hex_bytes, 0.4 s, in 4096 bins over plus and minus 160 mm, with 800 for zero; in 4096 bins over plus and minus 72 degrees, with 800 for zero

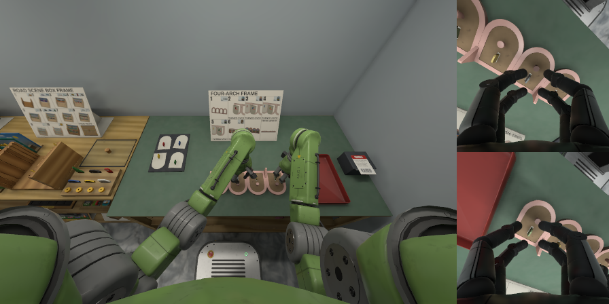R 260 651 327, 0 100 -2, -84 -1 -54, 26, tips 19 -25 146, 18 17 145, -18 17 145, -18 -17 145. L 54 652 327, 2 100 -1, -83 1 -56, 25, tips 18 24 146, 18 -17 146, -18 -17 146, -18 17 146. Base. Head 0 54. Camera 757, 0 81 58, 100 0 0

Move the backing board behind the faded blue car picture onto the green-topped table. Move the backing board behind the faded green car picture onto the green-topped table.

7FF81288080A80E7C9DDC8007F781980089182C80089182D80076E82C8207DF86E7E980F7F6CC28007FF81580076F82B80076F82B80089182B800800800800800
